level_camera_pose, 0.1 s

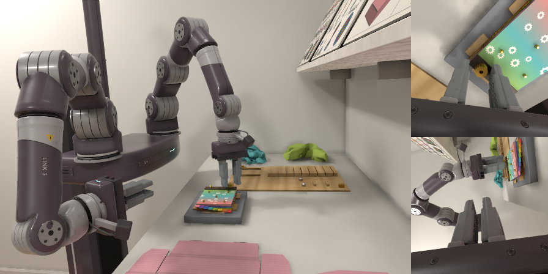R -141 209 658, 59 -2 81, 1 100 1, 12. L 57 291 935, 0 100 0, -92 0 -39, 31. Base. Camera 356, -1 16 99, 100 6 0
R465552414559498581501600501012 L514573484500600500408500461031 B500500500

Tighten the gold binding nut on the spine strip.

hold
